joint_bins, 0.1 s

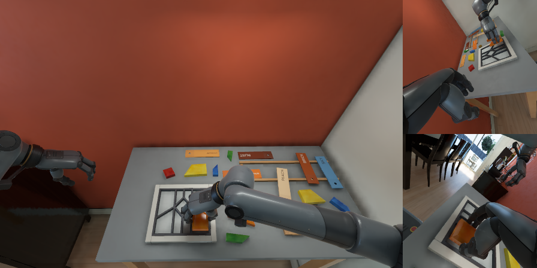R joints 32 45 -66 121 60 -53 -22, 375 22 56, 0 1 -100, -5 100 1, 48, tips 17 14 123, 26 78 124, 6 78 125, -14 42 56. L joints -10 55 16 109 88 -82 -53, 441 419 153, 1 -1 -100, -51 86 -1, 37, tips 17 -20 124, 26 -74 125, 6 -74 125, -13 -40 67. Torso joints 725. Base. Camera 132 4 683, 71 4 -70, 5 -100 0

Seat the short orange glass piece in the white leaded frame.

127 127 127 126 127 129 127 87 128 128 128 128 128 128 128 128 128 128 128 128 128 128 128 128 128 128 128 99 128 128 128 128 128 128 128 128 128 128 128 128 128 128 128 128
